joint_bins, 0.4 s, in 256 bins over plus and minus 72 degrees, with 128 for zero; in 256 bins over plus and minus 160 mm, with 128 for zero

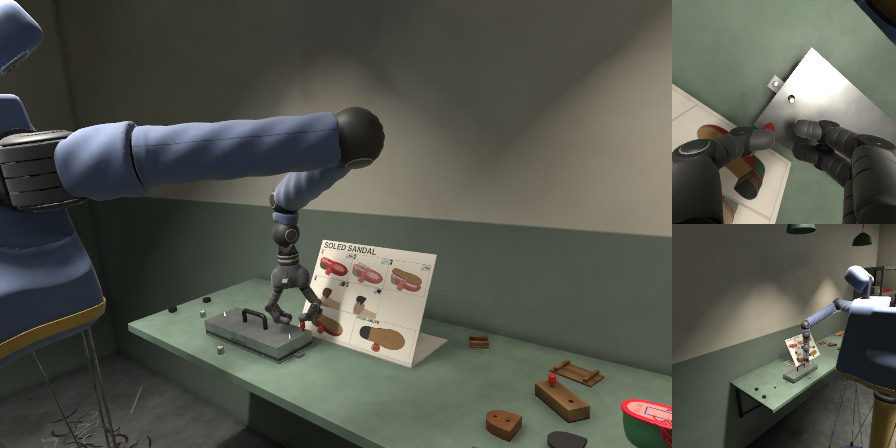R joints 94 45 -116 116 -68 -7 39, 644 -253 78, 0 0 -100, -49 87 0, 21, tips 0 -22 158, 15 21 161, -15 21 160. Torso joints 803. Base. Camera -291 -1168 620, 77 61 -20, 60 -79 -8

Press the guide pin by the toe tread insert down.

125 128 128 126 130 126 127 36 128 128 128 128 128 128 128 128 128 128 128 128 128
